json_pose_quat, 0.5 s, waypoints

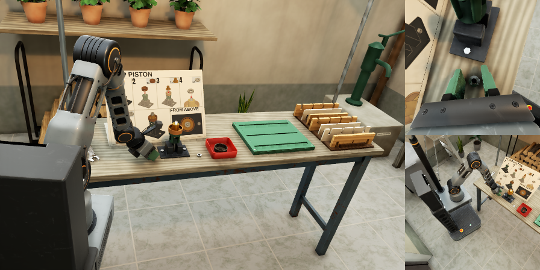R 475 -192 24, 41 -50 -76, -77 -64 1, 35. Base. Camera -586 -261 778, 85 -10 -52, -4 -99 12
{"arm": {"position": [0.475, -0.192, 0.024], "rotation": [0.148, 0.851, -0.397, 0.310], "gripper": 0.035}, "base": [0.000, 0.000, 0.000]}

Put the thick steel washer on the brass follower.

{"arm": {"position": [0.475, -0.192, 0.022], "rotation": [0.148, 0.851, -0.396, 0.310], "gripper": 0.018}, "base": [0.000, 0.000, -0.001]}
